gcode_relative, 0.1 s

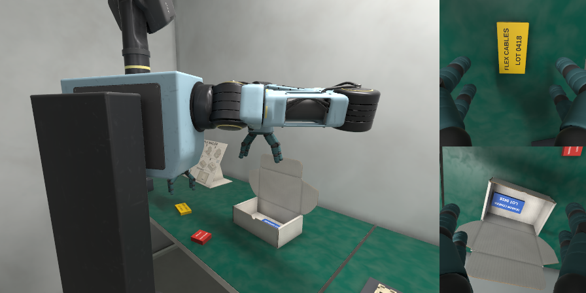R 336 -269 1156, 0 0 -100, 24 97 0, 112, tips 19 -66 131, 19 66 131, -19 66 131, -19 -66 131. L 485 132 933, 0 0 -100, -73 69 0, 92, tips 19 54 131, 19 -54 131, -19 -54 131, -19 54 131. Base. Camera -434 -380 1337, 93 32 -19, 32 -95 -2

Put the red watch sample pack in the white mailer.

T2 G91 G1 X0.4 Y-0.1 Z-18.6 A0.0 B0.0 C0.0 S79.7
T2 M100 (thumb) 0.0 2.6 -0.9
T2 M100 (index) 0.0 -5.8 -0.9
T2 M100 (middle) 0.0 -5.8 -0.9
T2 M100 (ring) 0.0 5.7 -0.9
